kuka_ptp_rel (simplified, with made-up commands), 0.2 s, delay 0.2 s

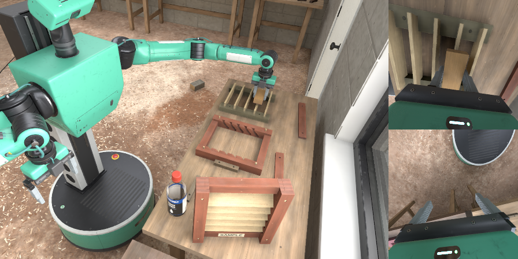R joints 102 84 -77 144 111 -104 62, 312 -339 205, 0 0 -100, 0 100 0, 110. L joints 68 61 -57 66 75 -97 -82, 639 604 71, 0 0 -100, 99 12 0, 44. Torso joints 449. Base. Camera 866 -566 859, -34 66 -67, 87 48 4

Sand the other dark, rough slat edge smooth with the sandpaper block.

R: PTP_REL {A1 -0.02, A2 0.03, A3 -0.01, A4 -0.02, A5 -0.03, A6 0.01, A7 -0.06}
L: PTP_REL {A1 -0.45, A2 -1.01, A3 0.27, A4 3.06, A5 -0.15, A6 -0.61, A7 3.79}
L: GRIP(34.3)
